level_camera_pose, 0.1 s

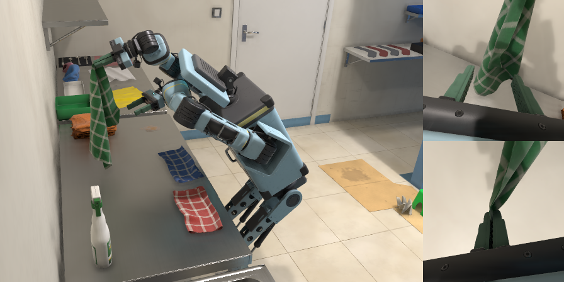R -419 497 1569, -91 37 -21, 40 61 -69, 2. L -303 712 1633, -79 26 -55, -57 0 82, 60. Base. Camera 1887, 2 46 89, 100 -3 0
R395624642409537479540561431002 L424678658421526445443500582060 B500500500

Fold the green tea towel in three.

R395624641409536479540561431000 L423678661427525436434500575060
